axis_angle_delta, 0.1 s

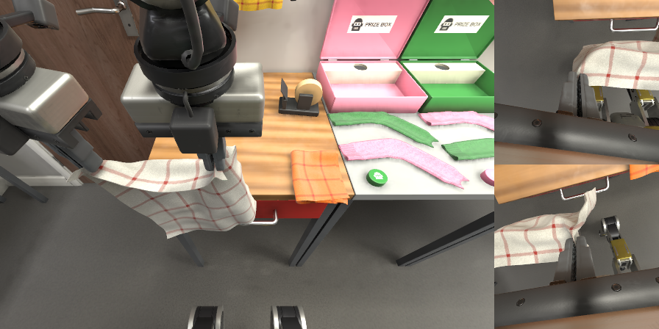R 291 41 1034, 11 -1 -99, 0 -100 1, 3. L 291 204 1034, 11 0 -99, -25 -97 -3, 3. Base. Head 0 52. Camera 115 0 1250, 62 0 -79, 0 -100 0

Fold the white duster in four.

right position: 0.9 0.1 -1.1; rotation: 0.08 -0.81 0.58 0.1; gripper: 0.0
left position: 0.9 0.1 -1.2; rotation: -0.76 -0.65 -0.06 0.1; gripper: 0.4
